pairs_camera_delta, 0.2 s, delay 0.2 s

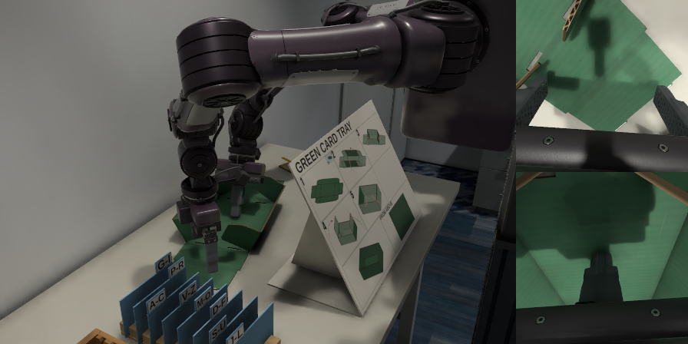R -53 94 1210, -11 99 1, 96 11 -25, 0. L -108 155 1022, 1 88 47, 34 43 -83, 110. Base. Camera 614, -1 -91 -42

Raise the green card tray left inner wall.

R: position x=+1 y=+8 z=+4 rotation rx=+0.2 ry=+0.2 rz=-0.2 | L: position x=-2 y=+7 z=-13 rotation rx=+1.6 ry=+30.8 rz=+15.4 | base forward=+0 left=+0 turn_left=+0.0
